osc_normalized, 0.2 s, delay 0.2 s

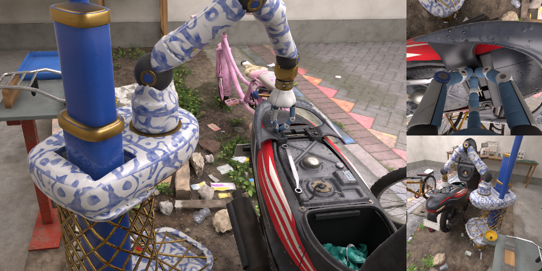R 437 -220 53, 0 0 -100, 100 5 0, 6, tips 0 -12 145, 9 4 145, -10 5 146. Base. Camera -696 -799 705, 68 55 -49, 64 -77 3

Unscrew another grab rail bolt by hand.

[0.002, 0.002, 0.002, 0.011, -0.006, 0.716, 1.00, 0.000, 0.000, 0.000, -0.001, 0.007, 0.001, 0.000, 0.000, 0.000, 0.000, 0.000, 0.000]
